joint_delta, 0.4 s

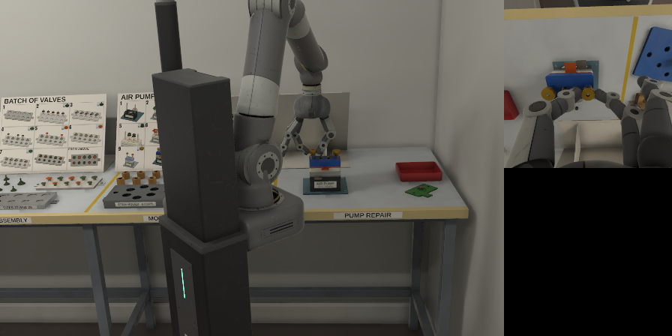R joints -2 10 31 118 -23 63 -117, 433 221 944, 0 0 -100, -73 68 0, 20, tips 0 -23 175, 30 95 176, 0 21 177, -30 95 176. Torso joints 661. Base. Camera -697 -1167 1521, 51 79 -33, 83 -56 -5

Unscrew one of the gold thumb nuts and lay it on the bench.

R465492459500514503861511t500493500i500504498m500506500r500504498 B500500500
